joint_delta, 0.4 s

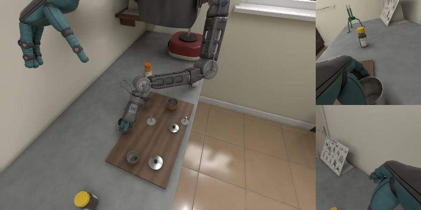R joints 104 10 -85 65 58 -99 125, 698 -45 503, 39 25 -89, 41 -91 -7, 96, tips 15 -12 123, 21 106 124, 4 106 125, -13 107 122. L joints 26 9 -50 87 -2 -64 75, 567 -30 70, 9 -35 -93, -97 -26 0, 57, tips 15 -11 125, 24 -82 126, 6 -82 126, -10 -41 66. Torso joints 540. Base. Camera 890 261 681, -62 -22 -76, -34 94 1

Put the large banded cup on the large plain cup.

L502503506519504480497481t501483498i500509499m500509498r500500495 B500500500
